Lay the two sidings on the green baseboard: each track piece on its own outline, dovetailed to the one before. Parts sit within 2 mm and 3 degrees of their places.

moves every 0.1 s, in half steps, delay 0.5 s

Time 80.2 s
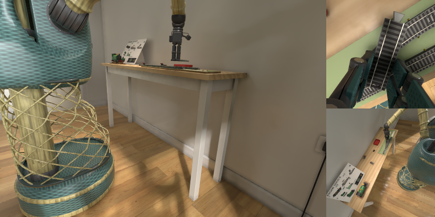C517 R526493510499600502478502402031e497367415

R515522468497520499500e499498503
R506516486497508499500e504500507
R503510495e504500505
R500502500e501500502
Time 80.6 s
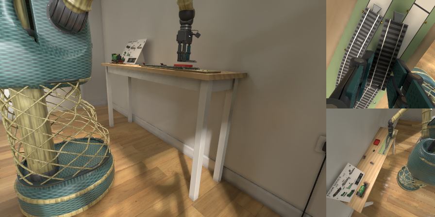C517 R535494485500600502431501428031e489364400

Re498500501
hold
hold
hold
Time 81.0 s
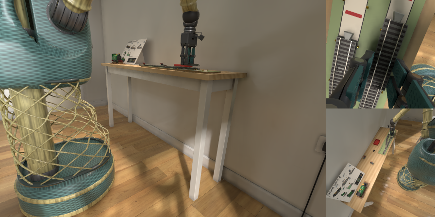C517 R538499479501600500422501437031e489365400

hold
R499498503
hold
hold
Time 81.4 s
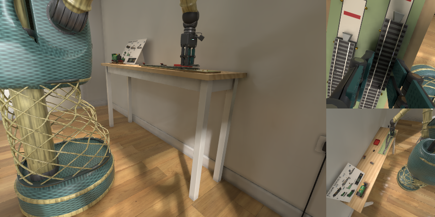C517 R538499479501600500422501437031e489365400

R500500500
hold
R500502500
R500506500500502500500
R498512501
R497514503
R497512503
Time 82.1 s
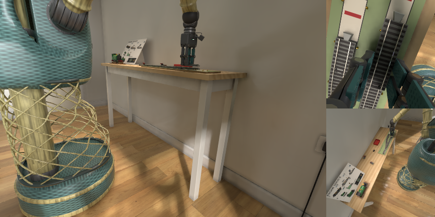C517 R538499479501600500422501437031e489364400

R496506499
R496504499
R500506500
R501508502
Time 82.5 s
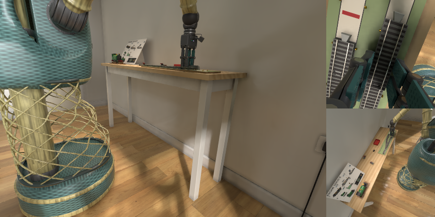C517 R538501479501600500422501438031e490365401

R499506503
R499504503
hold
hold
